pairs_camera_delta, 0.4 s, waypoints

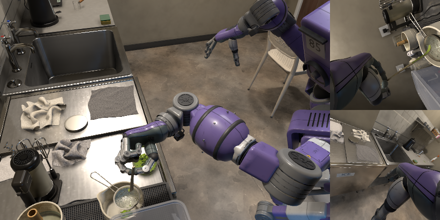R 210 -189 997, 0 75 67, -87 -33 37, 96, tips 15 -12 123, 21 106 124, 4 106 125, -13 107 122. L -76 147 607, -13 81 -58, 99 16 0, 0, tips 18 -38 106, 20 -53 109, 6 -44 63, -10 -43 56. Camera 787, 0 -75 -67

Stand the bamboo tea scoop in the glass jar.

R: position x=+0 y=+0 z=+0 | L: position x=-1 y=-88 z=+100 rotation rx=-1.9 ry=+12.1 rz=+9.5 thumb thumb_x=+1 thumb_y=-4 thumb_z=-1 index index_x=+0 index_y=+9 index_z=-7 middle middle_x=+0 middle_y=+0 middle_z=+0 ring ring_x=+0 ring_y=+0 ring_z=+0
